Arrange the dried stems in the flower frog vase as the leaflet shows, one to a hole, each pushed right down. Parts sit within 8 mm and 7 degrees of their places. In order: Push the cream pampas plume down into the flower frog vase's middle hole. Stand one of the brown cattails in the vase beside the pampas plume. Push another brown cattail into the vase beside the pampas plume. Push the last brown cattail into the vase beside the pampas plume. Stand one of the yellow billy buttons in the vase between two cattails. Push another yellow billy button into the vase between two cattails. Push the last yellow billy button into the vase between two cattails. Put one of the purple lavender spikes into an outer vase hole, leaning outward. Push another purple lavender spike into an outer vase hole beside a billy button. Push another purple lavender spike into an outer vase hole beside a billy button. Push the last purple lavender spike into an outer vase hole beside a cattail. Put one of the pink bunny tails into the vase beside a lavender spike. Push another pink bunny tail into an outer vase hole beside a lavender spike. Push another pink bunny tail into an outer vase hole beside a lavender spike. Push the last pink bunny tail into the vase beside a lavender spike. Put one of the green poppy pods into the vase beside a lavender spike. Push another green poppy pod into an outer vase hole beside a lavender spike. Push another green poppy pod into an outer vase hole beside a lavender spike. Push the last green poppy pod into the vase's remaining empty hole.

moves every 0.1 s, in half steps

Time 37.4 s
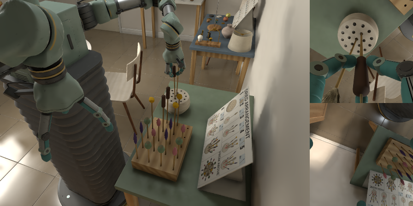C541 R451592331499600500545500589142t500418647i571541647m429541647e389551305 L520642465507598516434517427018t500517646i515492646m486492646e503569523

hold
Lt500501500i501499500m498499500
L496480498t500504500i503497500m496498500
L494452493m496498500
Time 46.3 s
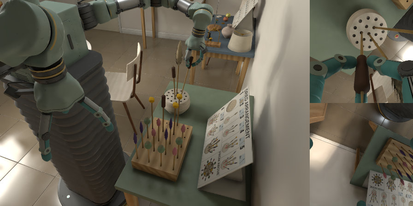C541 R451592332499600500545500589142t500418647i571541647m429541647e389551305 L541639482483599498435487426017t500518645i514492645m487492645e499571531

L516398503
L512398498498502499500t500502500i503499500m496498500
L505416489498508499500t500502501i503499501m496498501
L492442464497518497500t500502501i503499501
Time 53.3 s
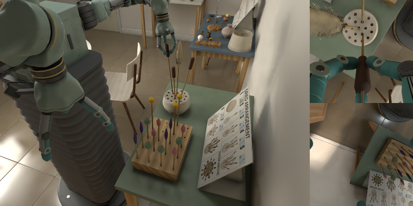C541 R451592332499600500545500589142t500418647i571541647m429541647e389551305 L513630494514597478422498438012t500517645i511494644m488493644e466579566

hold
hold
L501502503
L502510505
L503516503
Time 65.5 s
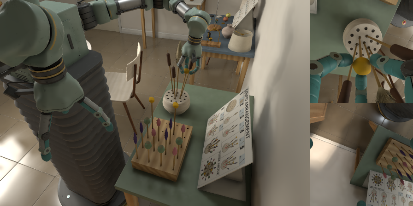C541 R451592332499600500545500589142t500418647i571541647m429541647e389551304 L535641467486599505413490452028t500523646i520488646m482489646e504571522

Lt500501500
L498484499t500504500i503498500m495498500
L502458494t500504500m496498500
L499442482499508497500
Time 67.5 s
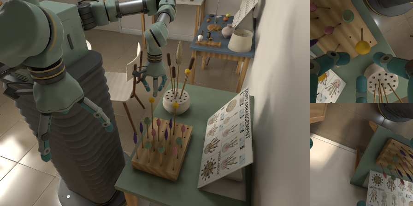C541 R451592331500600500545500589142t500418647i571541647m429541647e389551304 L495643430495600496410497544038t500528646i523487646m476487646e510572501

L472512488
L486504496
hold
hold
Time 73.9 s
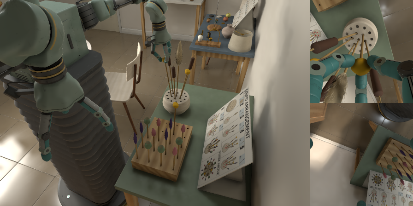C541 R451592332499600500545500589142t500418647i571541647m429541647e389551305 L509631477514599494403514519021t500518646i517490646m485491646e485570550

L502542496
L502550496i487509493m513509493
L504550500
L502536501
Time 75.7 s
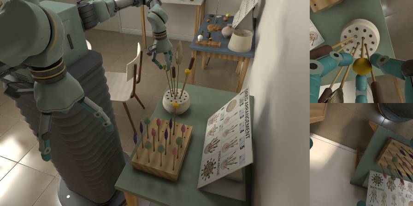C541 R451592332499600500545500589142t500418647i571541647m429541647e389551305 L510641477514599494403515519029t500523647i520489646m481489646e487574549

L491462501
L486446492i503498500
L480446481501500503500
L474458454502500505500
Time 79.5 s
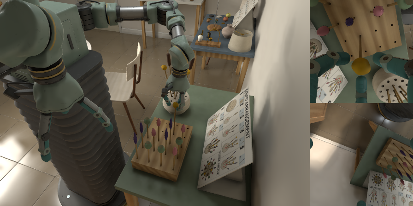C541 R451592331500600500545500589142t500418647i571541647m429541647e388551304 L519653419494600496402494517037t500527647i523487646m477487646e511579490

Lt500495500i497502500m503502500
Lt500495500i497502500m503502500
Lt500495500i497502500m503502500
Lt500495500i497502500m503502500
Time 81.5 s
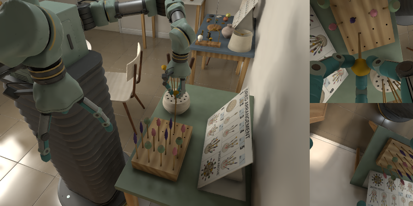C541 R451592331500600500545500589142t500418647i571541647m429541647e388551304 L519635420493600495401494513020t500516646i516490646m483490646e510569492

L548434575495468502500
L564446599494462504500
L575454615494462504500
L578462622494464504500
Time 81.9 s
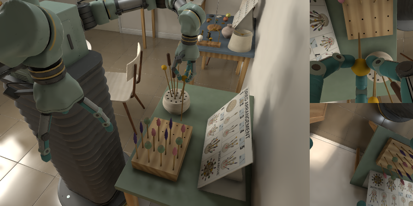C541 R451592331500600500545500589142t500418647i571541647m429541647e388551304 L529626435493599490401492493020t500516646i516490646m483490646e508565505

L577468626496466505500
L576474628496466505500
L573478629496466505500
L570482632496466505500
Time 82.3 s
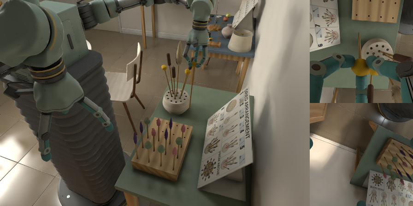C541 R451592332500600500545500589142t500418647i571541647m429541647e388551304 L542622455492599486404489475020t500516646i516490646m483490646e504565519

L564486636496466505500
L556488639496466505500
L542492642496464505500
L524496643495464507500
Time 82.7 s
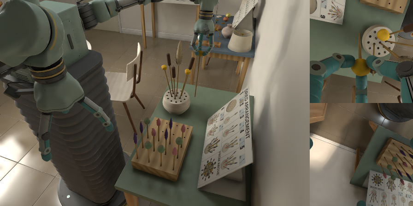C541 R451592332499600500545500589142t500418647i571541647m429541647e388551304 L551621477493598481411485457020t500516646i516490646m483490646e499566530

L496504631495466507500
L467510612494470508500
L433516585497476507500
L410522559497480507500
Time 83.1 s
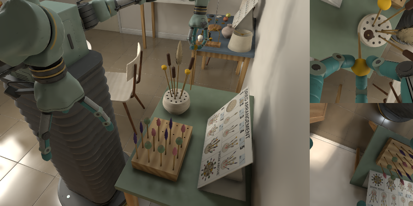C541 R451592332499600500545500589142t500418647i571541647m429541647e388551304 L546623495492597477420480444020t500516646i516490646m483490646e491569543

L404526531
L417528510498492504500i488509494
L444520498
hold
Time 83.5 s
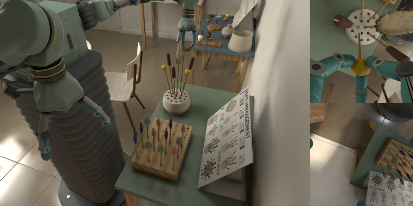C541 R451592332500600500545500589142t500418647i571541647m429541647e389551305 L534628497491597476423478440020t500516646i517491646m483490646e482573553

L488502497499500502500
hold
hold
hold
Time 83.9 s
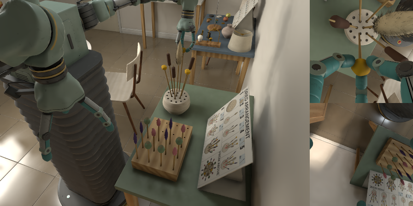C541 R451592332499600500545500589142t500418647i571541647m429541647e389551305 L533628497490597476423477440020t500516646i517491646m483490646e482574553

hold
L496496498
hold
L497496497
hold
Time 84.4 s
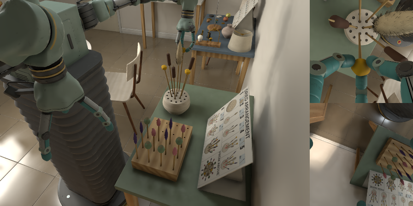C541 R451592332499600500545500589142t500418647i571541647m429541647e389551305 L533628497490597476423477440020t500516646i517491646m483490646e482574553

hold
hold
L490506502
L488514503
L487520501
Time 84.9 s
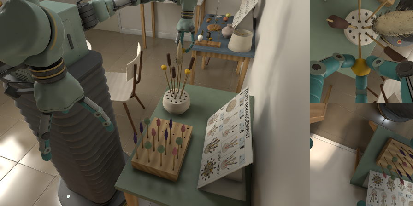C541 R451592332499600500545500589142t500418647i571541647m429541647e389551305 L533629497490597476423477440020t500516646i517491646m483490646e481574554

L489520495
L490528487
L492538483
L492546483
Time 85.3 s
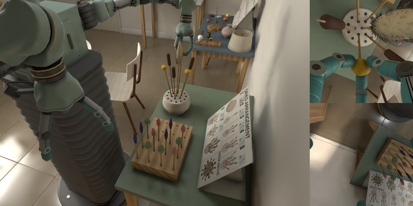C541 R451592332499600500545500589142t500418647i571541647m429541647e389551305 L531634496490597476423477440020t500516646i517491646m483490646e481575554

L493548486
L493536491
hold
hold
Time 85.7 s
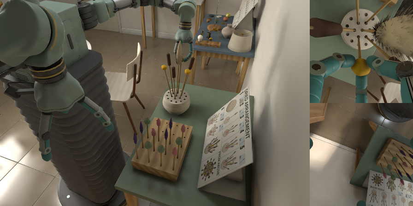C541 R451592332499600500545500589142t500418647i571541647m429541647e389551304 L531640494490597476423477440020t500516646i517491646m484491646e482577553

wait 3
Lt500494498i493504497m506504497
Lt500500501i499500500m501500500
Lt500501500i501499500m499499500
Lt500502499i502499500m498499500
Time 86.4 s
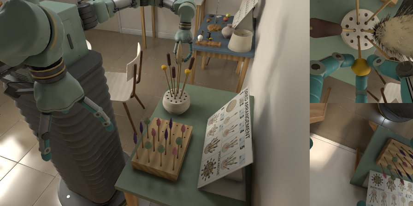C541 R451592332499600500545500589142t500418647i571541647m429541647e389551305 L531640494490597476423477440023t500518647i518490646m482490646e482577553

Lt500504499i503498500m497498500
hold
Lt500504500m498499500
Lt500503500
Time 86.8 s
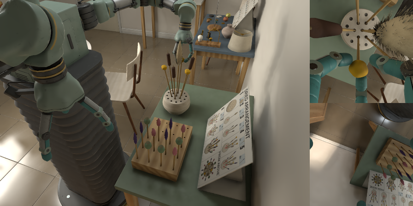C541 R451592332499600500545500589142t500418647i571541647m429541647e389551305 L531641494490597476423477440030t500523646i521488646m480488646e482577553

L498480504t500505500i503498500m497498500
L499452508501502498500
L491422516499506497500t500503500
L471404522500514496500
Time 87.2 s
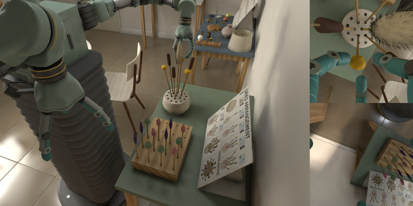C541 R451592332499600500545500589142t500418647i571541647m429541647e389551305 L531633496491597476422478442037t500527646i523487646m477487646e481576554

L442402523499522493500t500496500i496502500m503502500
L412410517498530490500i496502500
L392428498498534488500t500496500
L383452469498536488500t500497500i497502500m503502500
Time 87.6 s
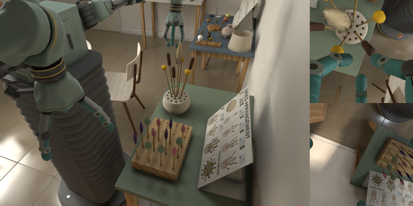C541 R451592332499600500545500589142t500418647i571541647m429541647e389551304 L517620498493597476412482455030t500523646i520489646m480488646e474575560

L385476438501538487500t500497499i497502499m503502499
L393498409500538489500t500499500i499501500m501501500
L406516388502536490500t500497499i496502499m503502499e544474464
L421528375502534490500t500493498i491505496m508504497e569468440
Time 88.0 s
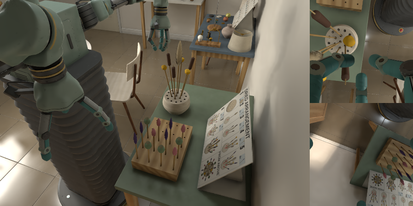C541 R451592332499600500545500589142t500418647i571541647m429541647e389551305 L501620483494598479404489474023t500520646i517491646m483490645e474574560

L432536369504532491500t500499500i498501500m501500500
L440542366503530493500t500502502i503498502m498499502
L448546362505528493500t500504502
L453548360505528493500
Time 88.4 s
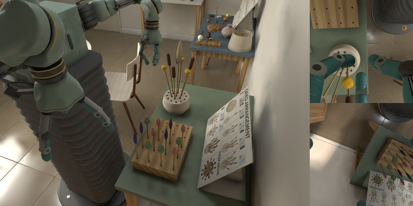C541 R451592332499600500545500589142t500418647i571541647m429541647e389551305 L493627462496598483401494490024t500520647i517490647m483490646e489569545

L459550361505528493500t500501500
L462550360505526493500
L466552360507526494500
L468552360507526494500
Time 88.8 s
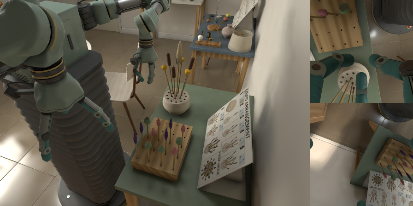C541 R451592331499600500545500589142t500418647i571541647m429541647e389551305 L487636439497599488400497505025t500521647i518490647m482490647e505568518

L471552359509528493500
L471552359509528493500
L470552361511528494500
L471552364510528496500
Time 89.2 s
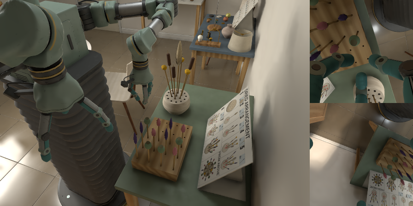C541 R451592331499600500545500589142t500418647i571541647m429541647e389551305 L483645416499600494402500520025t500521647i518490647m482490647e511571487

L475548376510526496500
L479540397508524497500
L485528428506518496500
L490516463
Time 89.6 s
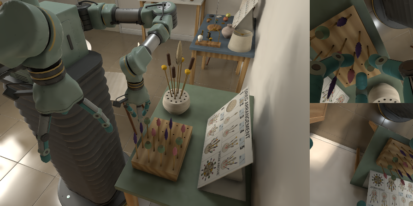C541 R451592331500600500545500589142t500418647i571541647m429541647e389551305 L480651400500600500405500532025t500521647i518490647m482490647e508574464

L495506487501506498500
L498500499
hold
hold
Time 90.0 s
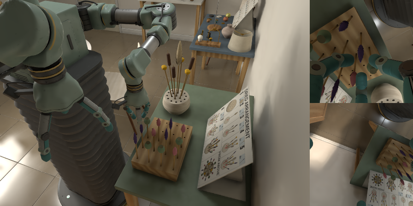C541 R451592331500600500545500589142t500418647i571541647m429541647e389551305 L480652399500600500406500534025t500521647i518490647m482490647e507574461

L503512503
L508528506
L508552508499498502500
L506568507t500499500i499501500m501500500
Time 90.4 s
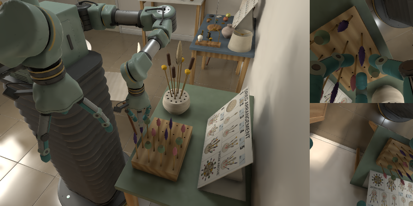C541 R451592331500600500545500589142t500418647i571541647m429541647e389551305 L481657399500600500406500534025t500521647i518490647m482490647e507577461

L501570507t500496499i494503498m505503498
L498560504498500499500t500497500i498501500m502501500
L497540503t500496498i494503497m506503497
Lt500500501i501500501m499500501
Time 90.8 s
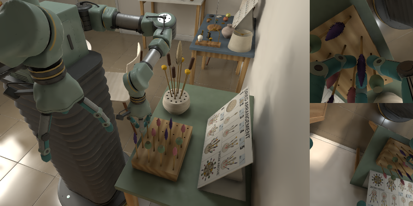C541 R451592331500600500545500589142t500418647i571541647m429541647e389551305 L481667399500600500406500533016t500517646i513492646m486492645e507584461

hold
Lt500498501i499501501m501501501
Lt500495500i496502500m503502500
Lt500494500m504502500
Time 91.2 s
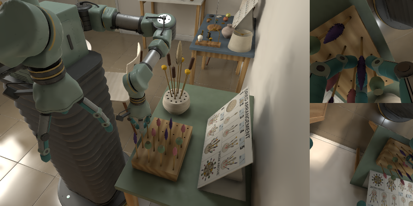C541 R451592331500600500545500589142t500418647i571541647m429541647e389551305 L481667399500600499406500534013t500514647i512493647m487493646e507585461

Lt500495500i496502500m504502500
Lt500496500i496502500m504502500
Lt500496497i495503497m505503497
Lt500492495i489506493m510506493
Lt500488493i485509490m515509490
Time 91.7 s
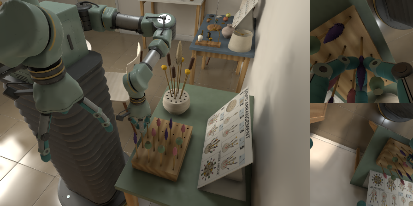C541 R451592331500600500545500589142t500418647i571541647m429541647e389551305 L481667399500600500406500533008t500512646i510494646m489494646e507585461

Lm514508491
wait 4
L500498504
L502498505
hold
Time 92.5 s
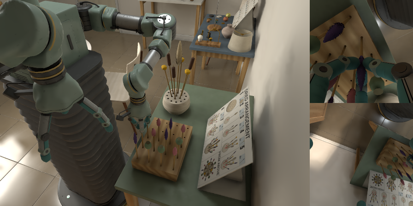C541 R451592331500600500545500589142t500418647i571541647m429541647e389551305 L481667400500600499406500534007t500511646i510494646m489494646e507585461

hold
hold
L498464504
L497432501
L496406500
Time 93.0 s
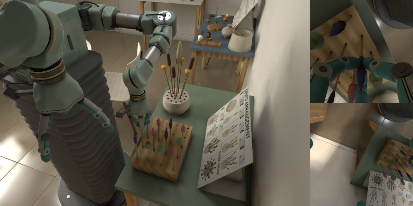C541 R451592331499600500545500589142t500418647i571541647m429541647e389551305 L481661399500600499406500533007t500511646i510494646m489494646e508582462

L491406501502500501500
L486424512504498500500
L481442524504496500500
L473456558510490498500
